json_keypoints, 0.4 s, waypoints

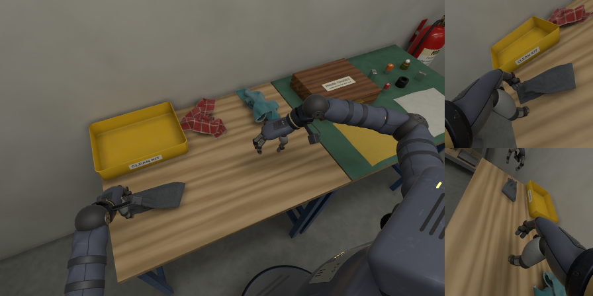R 501 -156 153, 2 2 -100, 55 83 3, 51, tips 15 14 125, 23 79 126, 6 80 125, -10 40 66, -21 39 60. L 603 339 116, -1 -14 -99, -97 22 -2, 50, tips 15 -14 125, 24 -79 126, 7 -79 125, -10 -41 66, -21 -39 60. Base. Camera 159 264 875, 49 -32 -81, -56 -83 -1
{"right": {"points": [498.6, -158.5, 272.8, 481.5, -185.0, 151.8, 520.5, -126.1, 154.0], "thumb": [15.3, 13.7, 124.7], "index": [23.4, 79.3, 125.9], "middle": [6.0, 79.5, 125.0], "ring": [-10.2, 40.3, 66.1], "little": [-21.4, 38.8, 59.8]}, "left": {"points": [604.2, 356.0, 234.7, 568.8, 346.8, 115.3, 636.9, 331.3, 116.6], "thumb": [15.2, -14.4, 124.5], "index": [24.1, -79.2, 125.8], "middle": [6.6, -79.3, 125.2], "ring": [-9.8, -40.6, 65.7], "little": [-21.0, -38.8, 60.0]}, "base": [0.0, 0.0, 0.000]}

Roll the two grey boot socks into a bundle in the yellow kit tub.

{"right": {"points": [498.6, -158.8, 272.5, 481.4, -185.4, 151.5, 520.4, -126.4, 153.7], "thumb": [15.4, 13.0, 123.8], "index": [24.1, 79.4, 125.4], "middle": [5.9, 79.5, 124.8], "ring": [-10.2, 40.3, 66.2], "little": [-21.1, 38.8, 59.8]}, "left": {"points": [605.0, 338.7, 234.7, 561.4, 335.2, 114.6, 646.5, 312.7, 116.7], "thumb": [15.2, -2.4, 124.5], "index": [24.1, -91.2, 125.8], "middle": [6.6, -91.3, 125.2], "ring": [-9.9, -40.6, 65.7], "little": [-20.7, -38.8, 59.8]}, "base": [0.4, 0.0, 0.000]}
